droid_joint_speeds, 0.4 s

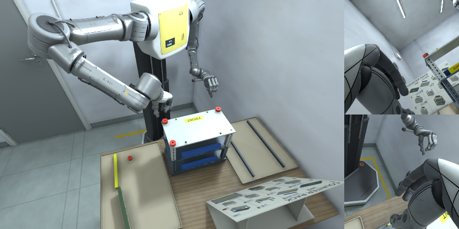R joints 79 100 -111 120 -53 49 91, 354 -345 283, -4 -12 -99, -16 98 -11, 34, tips 14 26 134, 26 76 135, 7 76 135, -11 43 71. L joints -26 30 -44 123 28 21 -25, 369 80 163, 74 -52 -42, -34 24 -91, 19, tips 12 -8 134, 22 -42 120, 5 -43 116, -11 -41 115. Torso joints 932. Base. Camera 825 -733 871, -50 50 -71, 72 70 -2

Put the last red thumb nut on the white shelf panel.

[-0.42, 0.06, -0.10, -0.33, 0.14, 0.14, -1.11, 0.67, 0.000, 0.000, 0.000, 0.000, 0.000, 0.000, 0.000, 0.000, 0.000, 0.000, 0.000, 0.000, 0.00, 0.00, 0.00, 0.00, 0.00, 0.00, 0.00, 0.82, 0.000, 0.000, 0.000, 0.000, 0.000, 0.000, 0.000, 0.000, 0.000, 0.000, 0.000, 0.000, 0.000, 0.000, 0.000, 0.000]
